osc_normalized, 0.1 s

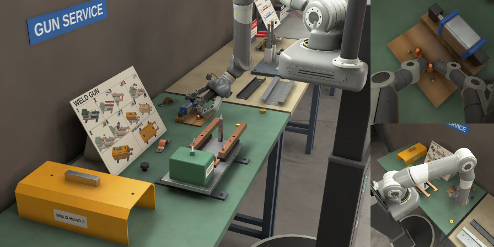R 560 -76 31, 42 53 -74, 81 -59 3, 9, tips 0 -21 175, 30 117 164, 0 12 177, -30 113 167. Base. Camera -301 1595 851, 45 -79 -42, -87 -49 0

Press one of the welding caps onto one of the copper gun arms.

[0.000, 0.000, 0.000, 0.000, 0.000, 0.000, 1.00, 0.000, 0.010, -0.003, 0.000, -0.015, 0.006, 0.000, 0.000, -0.006, 0.000, -0.008, 0.000, 0.000, 0.000, 0.000]
